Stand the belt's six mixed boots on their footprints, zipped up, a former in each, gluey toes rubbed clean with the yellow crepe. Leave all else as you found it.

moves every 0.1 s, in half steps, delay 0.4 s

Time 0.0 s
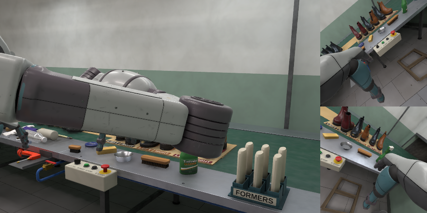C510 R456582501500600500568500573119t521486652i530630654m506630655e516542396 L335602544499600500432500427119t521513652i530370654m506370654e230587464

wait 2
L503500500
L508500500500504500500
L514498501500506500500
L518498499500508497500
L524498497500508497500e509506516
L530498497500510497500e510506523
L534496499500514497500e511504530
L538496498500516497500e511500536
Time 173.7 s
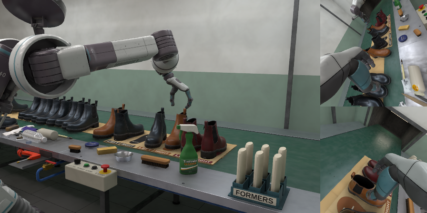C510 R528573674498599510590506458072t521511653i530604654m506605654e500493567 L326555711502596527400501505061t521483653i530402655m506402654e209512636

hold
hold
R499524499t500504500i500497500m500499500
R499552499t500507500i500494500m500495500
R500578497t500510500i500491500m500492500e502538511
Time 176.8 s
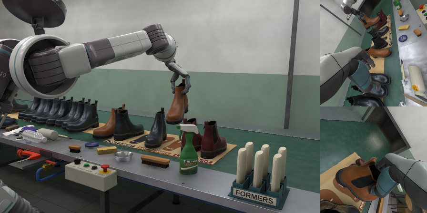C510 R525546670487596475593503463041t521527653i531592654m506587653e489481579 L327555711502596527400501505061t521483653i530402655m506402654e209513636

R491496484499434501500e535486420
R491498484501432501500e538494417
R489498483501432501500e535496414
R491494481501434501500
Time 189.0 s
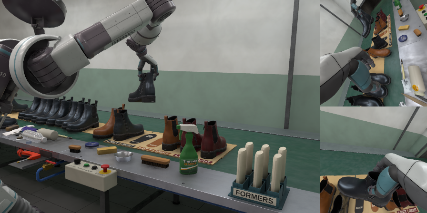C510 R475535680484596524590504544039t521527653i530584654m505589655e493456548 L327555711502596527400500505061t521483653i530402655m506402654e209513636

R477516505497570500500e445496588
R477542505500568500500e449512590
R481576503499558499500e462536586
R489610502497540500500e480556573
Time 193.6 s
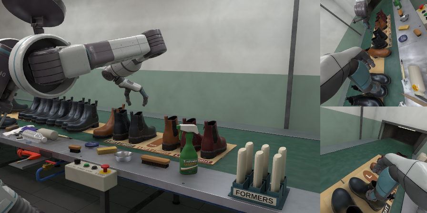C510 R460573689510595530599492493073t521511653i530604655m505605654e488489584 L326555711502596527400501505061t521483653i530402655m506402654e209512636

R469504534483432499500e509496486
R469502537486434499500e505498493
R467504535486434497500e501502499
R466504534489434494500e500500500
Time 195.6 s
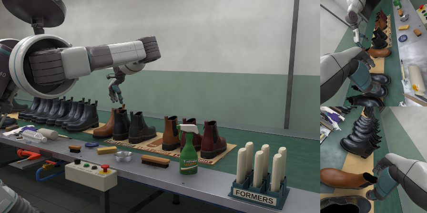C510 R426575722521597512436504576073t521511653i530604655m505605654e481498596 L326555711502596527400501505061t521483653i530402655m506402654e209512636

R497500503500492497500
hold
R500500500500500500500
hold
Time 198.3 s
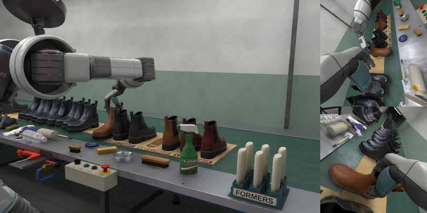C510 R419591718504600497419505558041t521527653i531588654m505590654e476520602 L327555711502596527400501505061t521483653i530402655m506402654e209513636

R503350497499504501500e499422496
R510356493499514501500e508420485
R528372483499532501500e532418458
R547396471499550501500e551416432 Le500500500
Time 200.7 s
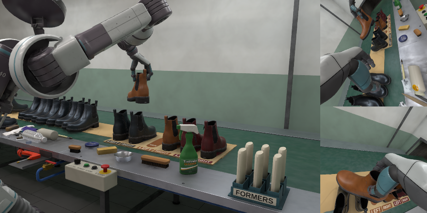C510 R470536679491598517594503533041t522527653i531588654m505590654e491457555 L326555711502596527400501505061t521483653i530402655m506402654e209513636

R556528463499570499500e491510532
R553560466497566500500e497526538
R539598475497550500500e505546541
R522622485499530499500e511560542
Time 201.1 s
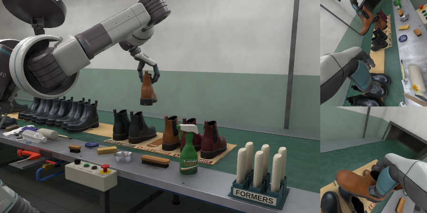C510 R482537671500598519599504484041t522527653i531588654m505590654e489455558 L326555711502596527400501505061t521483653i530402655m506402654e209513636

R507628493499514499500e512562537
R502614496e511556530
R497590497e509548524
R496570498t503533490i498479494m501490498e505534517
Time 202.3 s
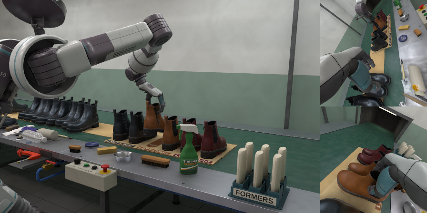C510 R491580665507598517586503448041t522527653i529588654m506590654e492476572 L327555711502596527400501505061t521483653i530402655m506402654e209513636

R506544500512494489500e526554490
R506560500510494491500e533580489
R506560500507496493500e523574498
R501550499
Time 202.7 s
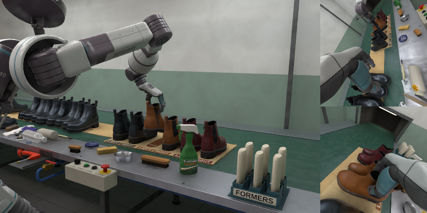C510 R491581666508598519586502449041t522527653i529588654m506590654e493478572 L326555711502596527400501505061t521483653i530402655m506402654e209513636

R497534500
R496516501
R499514499e507526496
hold
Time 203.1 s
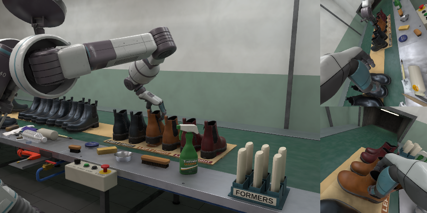C510 R493594666512597523588501452041t522527653i529588654m506590654e498492571 L327555711502596527400500505061t521483653i530402655m506402654e209512636

R501506499
hold
hold
Rt501525493i500484496m501493498
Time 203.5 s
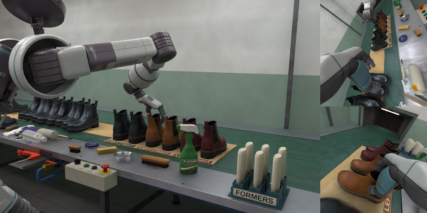C510 R492596666512596524588501452041t522527653i529588654m506590654e498496571 L326555711502596527400501505061t521483653i530402655m506402654e209512636

Rt500509499i500494499m500497500
R500504500t500499500i500501500m500501500
R500500500
R500498500i500501500m500501500
R500490500t500500499i500501500m500501500
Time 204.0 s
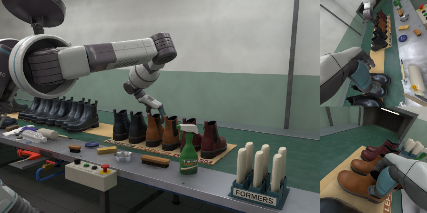C510 R492596666513596524588501452042t522526653i530588654m506590654e499496571 L326555711502596527400501505061t521483653i530402655m506402654e209512636

R500470500t500498500i500503500m500503500
R499448499t500493500i500507500m500507500
R499432499t499490500i500509500m500510500e499458484
R501426499t499489500i500511500m500511500e496456487
R500432500t499493500i500507500m500506500e496460487
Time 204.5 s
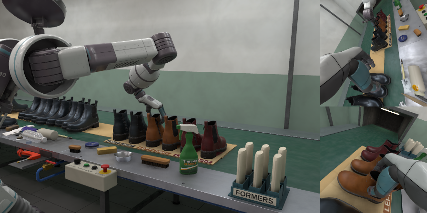C510 R492595666513596524588501452046t522525653i530590654m506592654e499495570 L327555711502596527400501505061t521483653i530402655m506402654e209512636

R500446500499500501500m500502500e498470489
R501458501
R501474501
R500490500
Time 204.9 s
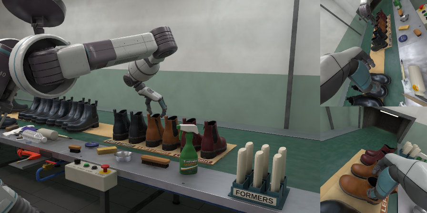C510 R492581666513596524588500452067t521514653i530601655m506603654e498487567 L326555711502596527400501505061t521483653i530402655m506402654e209513636

hold
R500500500
hold
R503500497t500503500i500498500m500498500
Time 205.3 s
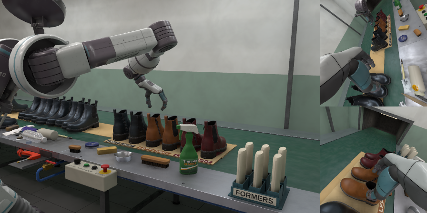C510 R492574666512596524588501452071t521512653i530603654m506604654e498483566 L326555711502596527400501505061t521483653i530402655m506402654e209512636

R519498480499500501500t500507500i500495500m500495500
R540496458497500503500t500510500i500491500m500492500
R565494432497502506500t500511500i500490500m500490500e532494425
R583494416497502506500t500502500i500498500m500499500e536492405
R594492404496502504500t501512498i500493499m500496499e536494391
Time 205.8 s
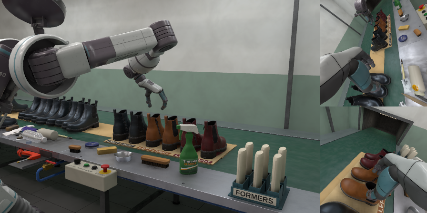C510 R493573665512597523588501452066t521515653i530601655m506602654e499483564 L326555711502596527400501505061t521483653i530402655m506402654e209512636

R595490402494502505500t500499500i500498500m500498500e532496387
R597490401494502505500t500502500i500497500m500496500e526500389
R597490401494502505500t500501500i500499500m500500501e521500389
R597492401495502507500t501515497i500490498m500496499e516506390
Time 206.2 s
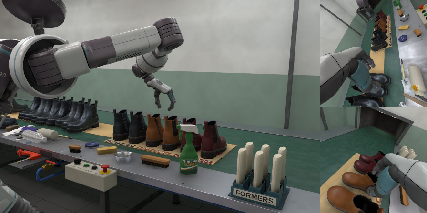C510 R509572648509597521587502451050t521524653i530593654m506595654e506482545 L327555711502596527400501505061t521483653i530402655m506402654e209513636

R597492401495502507500t500500501i500499500m500498500e512512397
R595492400494502505500t500505500i500496500m500496500e508514398
R594494398494502505500t499492502i500505501m500500501e503516402
R593498397496502504500e503536400
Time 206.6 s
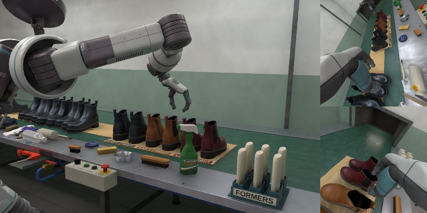C510 R528570627505598517586505450040t522530652i529588654m506592654e510483522 L326555711502596527400501505061t521483653i530402655m506402654e209513636

R591498395497500503500e500542402
R587502391496500501500e495536405
R584504391496502501500e489526410
R580508389e486524416
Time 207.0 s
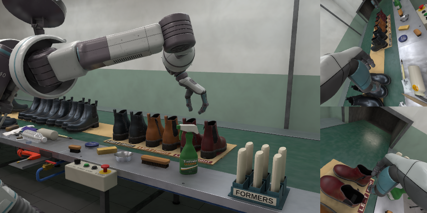C510 R548569606500599514585507448040t521528653i530589654m506590655e511487501 L326555711502596527400501505061t521483653i530402655m506402654e209513636

R577508389499500501500e484540414
R578510386e481546414
R576516382e478542420
R573514382e475532425
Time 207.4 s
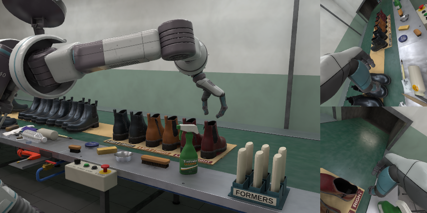C510 R565570583498599511585507448043t521526653i530590654m506590655e508494482 L326555711502596527400501505061t521483653i530402655m506402654e209513636

R571516382e472530428
R569514383e475524439
R569516383
R571516382
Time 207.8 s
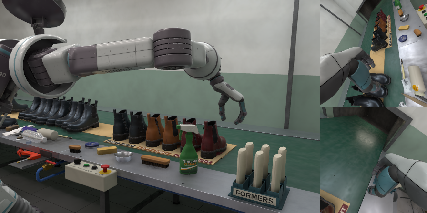C510 R580572559497599511585508448043t521526653i530590654m506590655e503502465 L327555711502596527400501505061t521483653i530402655m506402654e209513636

R571518382
R565516390
R557512405
R546510423
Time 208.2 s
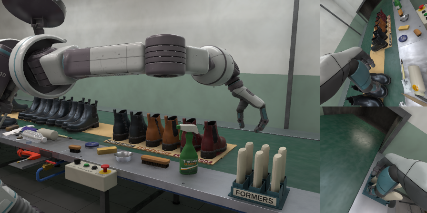C510 R595575534497599511585508448043t521526653i530590654m506590655e498507453 L326555711502596527400501505061t521483653i530402655m506402654e209513636

R537506439
R526506457
R518504473e500496497
R508502488499500499500 Le501502501
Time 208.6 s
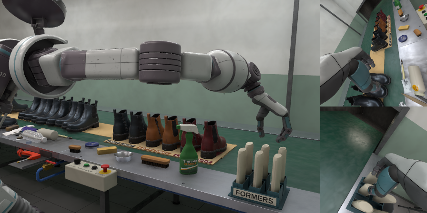C510 R606578514497599512585508448043t521526653i530590654m506590655e495511448 L326555711502596527400501505061t521483653i530402655m506402654e209513636

Re501498499
hold
R501496501
R501506499t501503500i500499500m500498500
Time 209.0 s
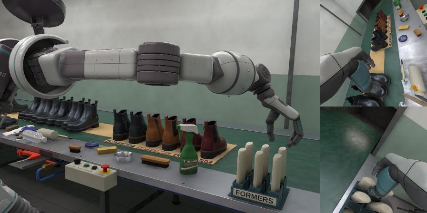C510 R611578507498599511585508448043t521526653i530590654m506590655e494511447 L327555711502596527400501505061t521483653i530402655m506402654e209512636

R504522502t501507500i500496500m500494500
R507540502501502499500t500510500i500492500m500491500
R507550502t500505500i500490500
R507546502t500504500i500494500m500494500
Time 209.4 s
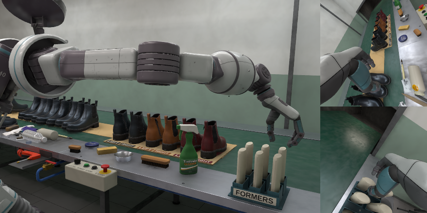C510 R610579507498599511585507448043t521526653i530590654m506590655e494511447 L326555711502596527400501505061t521483653i530402655m506402654e209512636

R506536500500500497500t500504500i500496500m500495500
R504524499t500499500i500501500m500499500
R501512499t500504498i500497499m500499499
Rt501510497i500494498m500498498
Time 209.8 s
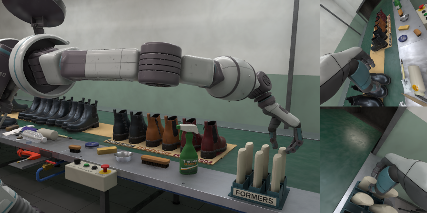C510 R612588508498599512585507447025t521534653i529580654m506581655e495512449 L327555711502596527400501505061t521483653i530402655m506402654e209512636

Rt501514496i500491498m500496498
hold
R500496500
R500474500
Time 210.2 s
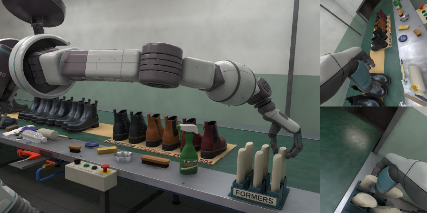C510 R613591507500599512585506447023t521536653i530580654m506579654e496512449 L326555711502596527400501505061t521483653i530402655m506402654e209512636

R500444500e496486496 Le501500499
R500410503
R499378501
R500356503
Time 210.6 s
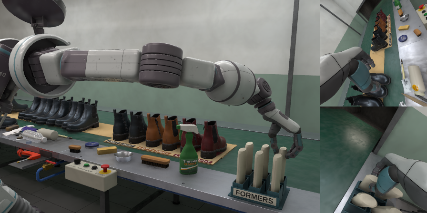C510 R613590507500599511585506447022t521536652i530579654m506579654e496512449 L327555711502596527400501505061t521483653i530402655m506402654e209512636

R499366501
R500364508
R494370517
R474396548499502501500
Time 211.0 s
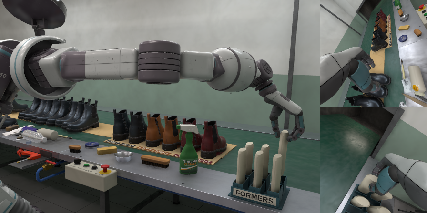C510 R612568507500599512585506447022t521537652i530579654m506579654e494509447 L326555711502596527400501505061t521483653i530402655m506402654e209512636

R452428581
R436464607
R431488617e514482528
R429502618e517476536 Le499508501
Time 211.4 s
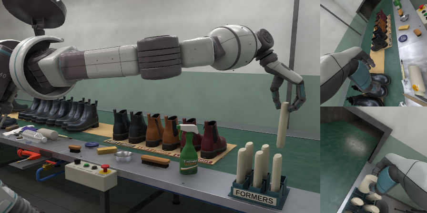C510 R610542511500599512584506447022t521537652i530579654m506579654e495505449 L327555711502596527400501505061t521483653i530402655m506402654e209512636

R429502621e519476542
R427506618500502503500e522478551
R426498621e523472558
R427500618e523476561
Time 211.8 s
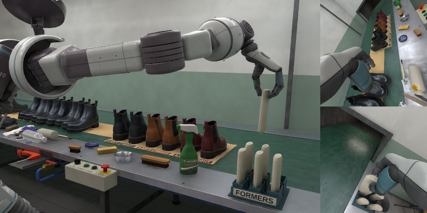C510 R597537534501599511584506446022t521537652i530579654m506579654e498501455 L326555711502596527400501505061t521483653i530402655m506402654e209512636

R427500616e522474566
R422500614501502501500e521476568
R420500611e517466569
R414502608e515466573
